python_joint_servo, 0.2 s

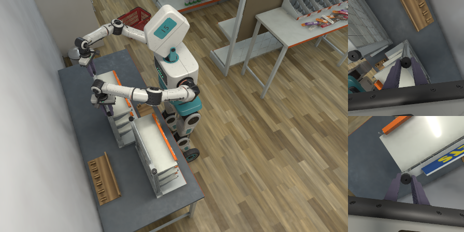R joints 115 34 -100 68 -72 102 -106, 549 -251 427, 0 1 -100, 64 77 1, 29. L joints 125 14 -119 62 -52 90 107, 548 119 427, 0 0 -100, 92 -39 0, 29. Torso joints 401. Base. Camera 530 1062 1709, -22 -49 -84, -91 42 -1
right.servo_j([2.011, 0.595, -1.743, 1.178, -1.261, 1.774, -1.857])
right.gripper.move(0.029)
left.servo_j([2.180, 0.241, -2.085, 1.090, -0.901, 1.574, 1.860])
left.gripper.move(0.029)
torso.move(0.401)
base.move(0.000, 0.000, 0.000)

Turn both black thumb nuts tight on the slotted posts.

right.servo_j([2.023, 0.588, -1.768, 1.167, -1.245, 1.770, -1.369])
right.gripper.move(0.000)
left.servo_j([2.142, 0.262, -2.005, 1.093, -0.970, 1.606, 1.397])
left.gripper.move(0.000)
